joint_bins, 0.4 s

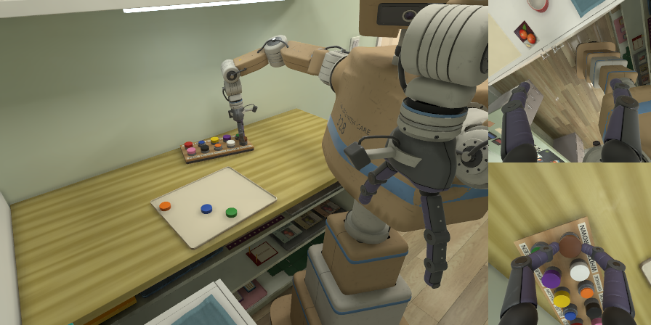R joints 105 71 -129 71 -75 14 10, 280 -601 57, -14 3 -99, 19 98 0, 33, tips 0 -24 146, 0 25 146. L joints 11 147 22 131 -58 59 -113, 224 341 370, 0 0 -100, 0 -100 0, 126, tips 0 75 146, 0 -74 147. Torso joints 547. Base. Camera 465 595 661, -13 -84 -52, -98 17 -3

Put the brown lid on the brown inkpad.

123 127 128 127 133 129 129 85 128 121 129 128 137 130 128 128 128 128 128 128 128 255 128 128 128 128 128 128 128 128 128 128
